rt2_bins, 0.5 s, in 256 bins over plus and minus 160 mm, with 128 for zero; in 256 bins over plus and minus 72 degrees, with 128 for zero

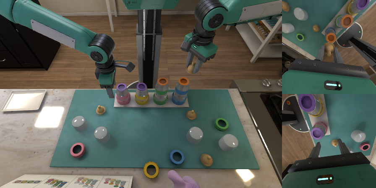R 491 -168 149, -1 -1 -100, 100 0 -1, 60. L 446 160 232, -1 0 -100, -84 -54 0, 31. Base. Camera 905 -28 668, -60 -3 -80, -1 100 -2

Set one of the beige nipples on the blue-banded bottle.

0 146 73 84 129 128 127 117 132 114 104 128 128 124 201 128 128 128
